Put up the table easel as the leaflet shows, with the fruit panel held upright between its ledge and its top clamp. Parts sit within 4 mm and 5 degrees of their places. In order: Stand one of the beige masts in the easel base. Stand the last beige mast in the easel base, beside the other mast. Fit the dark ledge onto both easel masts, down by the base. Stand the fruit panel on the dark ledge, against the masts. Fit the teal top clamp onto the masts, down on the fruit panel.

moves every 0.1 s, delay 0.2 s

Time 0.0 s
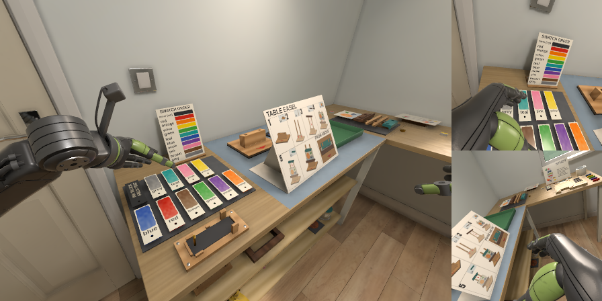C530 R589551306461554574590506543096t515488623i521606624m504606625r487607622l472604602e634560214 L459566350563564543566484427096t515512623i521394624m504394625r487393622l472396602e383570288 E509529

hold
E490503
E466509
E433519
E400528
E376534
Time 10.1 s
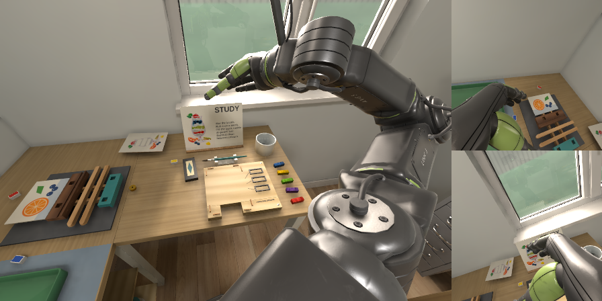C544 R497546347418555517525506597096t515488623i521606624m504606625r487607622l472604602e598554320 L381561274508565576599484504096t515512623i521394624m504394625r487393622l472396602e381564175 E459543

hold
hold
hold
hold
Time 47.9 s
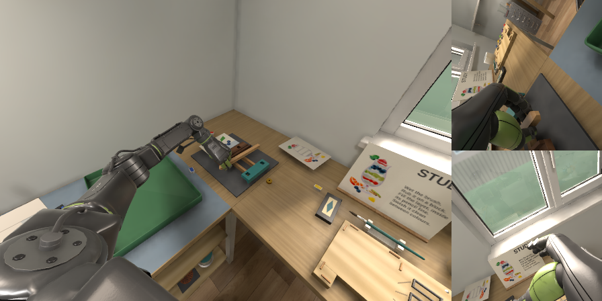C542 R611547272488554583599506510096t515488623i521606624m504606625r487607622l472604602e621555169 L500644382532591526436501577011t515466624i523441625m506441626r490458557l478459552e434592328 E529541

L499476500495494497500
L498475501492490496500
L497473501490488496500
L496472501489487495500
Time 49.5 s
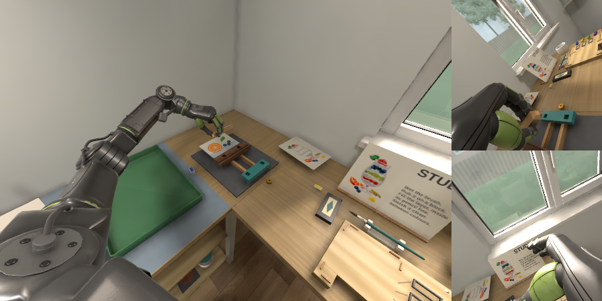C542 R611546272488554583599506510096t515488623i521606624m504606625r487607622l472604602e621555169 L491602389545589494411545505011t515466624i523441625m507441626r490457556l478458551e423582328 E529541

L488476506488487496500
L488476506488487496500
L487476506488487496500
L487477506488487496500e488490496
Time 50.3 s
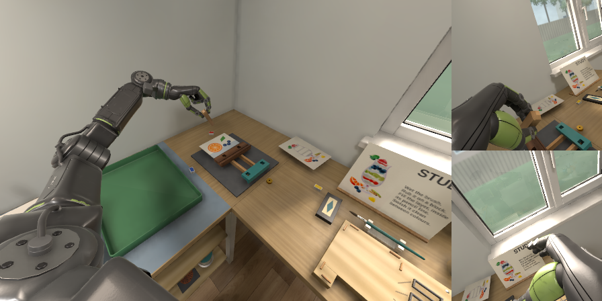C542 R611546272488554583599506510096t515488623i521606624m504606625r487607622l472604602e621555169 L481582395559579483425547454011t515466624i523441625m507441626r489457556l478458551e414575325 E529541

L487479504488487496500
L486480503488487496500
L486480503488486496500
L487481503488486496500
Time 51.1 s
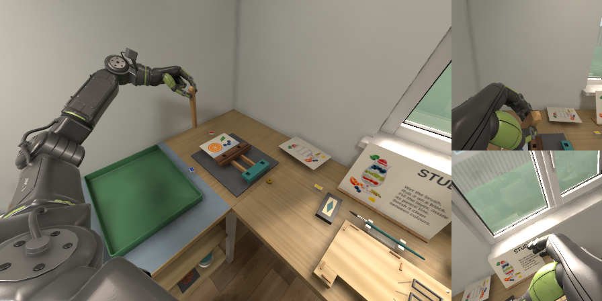C542 R611546272488554583599506510096t515488623i521606624m504606625r487607622l472604602e622555170 L471567399573566483453531417011t515466624i523441625m507441626r489457556l478458551e404569319 E529541

L487484499488487495500
L487485498488487496500
L487486498488486496500
L486487497488486495500
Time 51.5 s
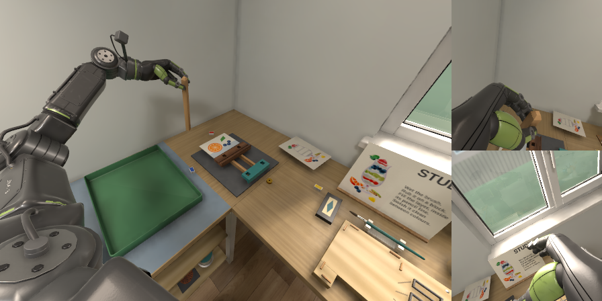C542 R611546272488554583599506510096t515488623i521606624m504606625r487607622l472604602e622555170 L465560400580558488473517405011t515466624i523441625m507441626r489457556l478458551e399565315 E529541

L486487496488487495500
L486488495489487495500
L486488494489487494500
L487490494489488494500m498515492
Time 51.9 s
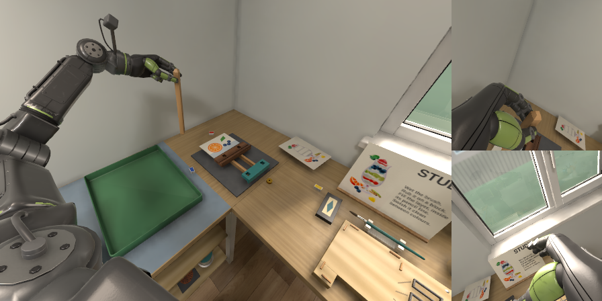C542 R611546272488554583599506510096t515488623i521606624m504606625r487607622l472604602e622555170 L459554399587550496496499400011t514466624i523441625m507441626r489457556l478458551e394562310 E529541

L488490494491490495500
L491492495493492496500
L494494497495495497500
L497496498
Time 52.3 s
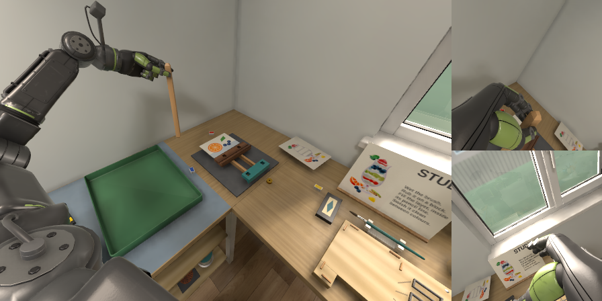C542 R611546272488554583599506510096t515488623i521606624m504606625r487607622l472604602e622555170 L454550398590543504511485402011t514466624i523441625m505441626r489457556l478458551e391559306 E529541

L499498499499499500500
hold
hold
hold
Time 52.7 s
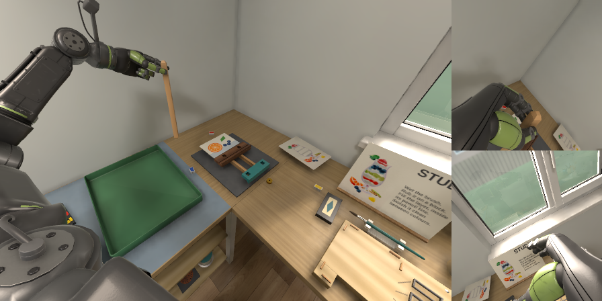C542 R611546272488554583599506510096t515488623i521606624m504606625r487607622l472604602e622555170 L452549398590542505513482403011t514466624i523441625m505441626r489457556l478458551e391559305 E529541

hold
L501498498
L502498498
hold
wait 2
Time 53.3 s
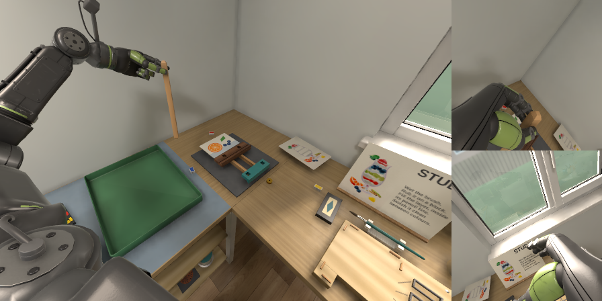C542 R611546272488554583599506510096t515488623i521606624m504606625r487607622l472604602e622555170 L453549398590542505513482403011t514466624i523441625m505441626r489457556l478458551e391559305 E529541

B498501503
B492505512
B484511526
B476516540
B468520552
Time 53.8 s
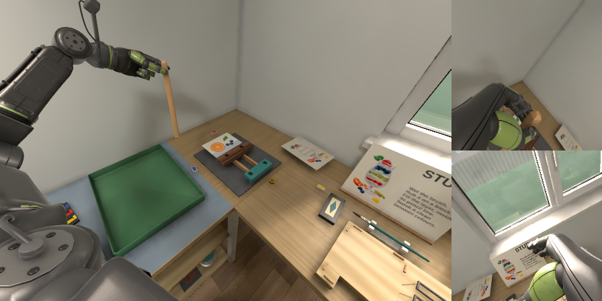C542 R610547272488554583599507510096t515488623i521606624m504606625r487607622l472604602e620555167 L453549397590543505513482403011t514466624i523441625m505441626r489457556l478458551e391559307 E529541

B461524561
B456526568
Lt501476491 B453528573
B452528576
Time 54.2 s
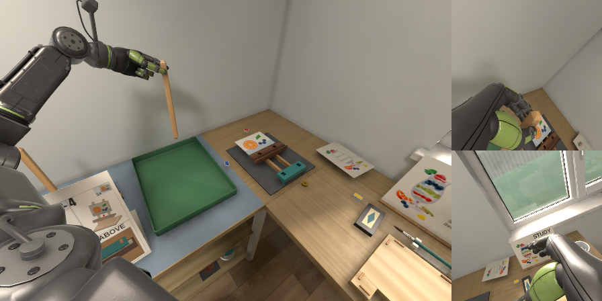C542 R610546272488554583599506510096t515488623i521606624m504606625r487607622l472604602e621555168 L453549397590542505513482403011t514466624i523441625m505441626r489457556l478458551e390558304 E529541

B452528576
B454527572
B458525566
B463522559
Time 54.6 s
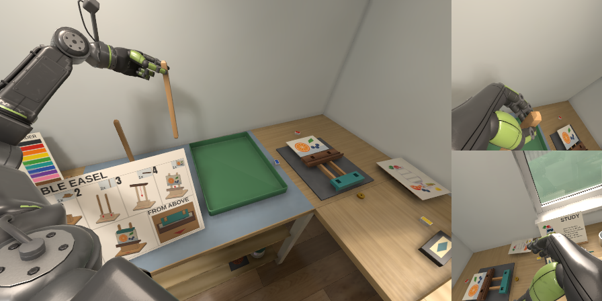C542 R611546272488554583599506510096t515488623i521606624m504606625r487607622l472604602e622555169 L453549397591542505513482403011t514467624i523441625m505441626r489457556l478458551e391559305 E529541

B469519550
B477515538
B485510525
L504500502500500500500 B494504511
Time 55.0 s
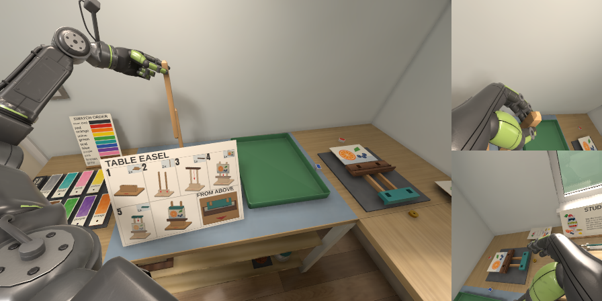C542 R611546272489554583599506510096t515488623i521606624m504606625r487607622l472604602e623555170 L454549397591542505513482402011t514467624i523441625m505441625r489457556l478458551e392559306 E529541

hold
hold
hold
L497499499
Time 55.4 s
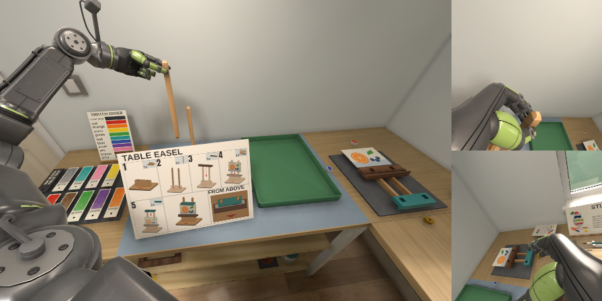C542 R611547272488554583599506510096t515488623i521606624m504606625r487607622l472604602e621555169 L454549397591542505513482402011t514467624i523441625m505441625r489457556l478458551e391559305 E529541

hold
hold
hold
hold
